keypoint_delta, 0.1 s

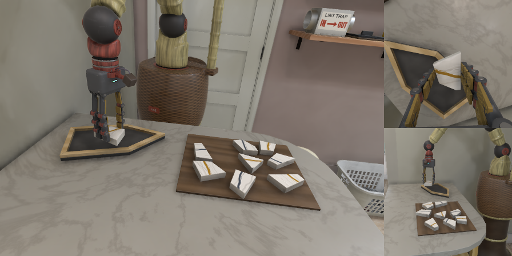R -210 330 567, -1 100 0, -44 0 -90, 56. Base. Camera 432, 4 48 88, 100 -9 0

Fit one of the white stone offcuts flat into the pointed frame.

R505501526508500492493501514 B500500500
